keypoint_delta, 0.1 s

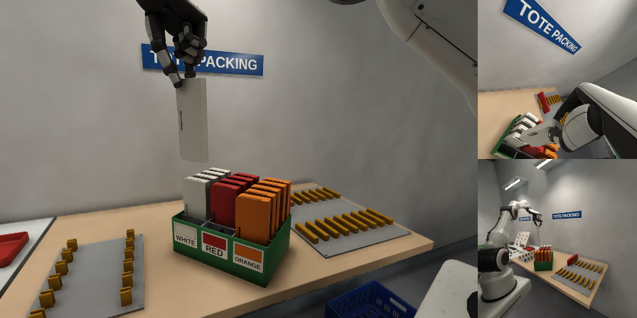R -132 -45 578, 18 98 -4, 55 -6 84, 4, tips 21 49 176, 23 85 177, 9 64 90, -14 61 80, -32 59 72. Base. Camera 395, 0 24 97, 100 -2 0

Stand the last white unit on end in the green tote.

R487524490505499499499501492t503524492i504477491m500499500r500500500l501500501 B500500500
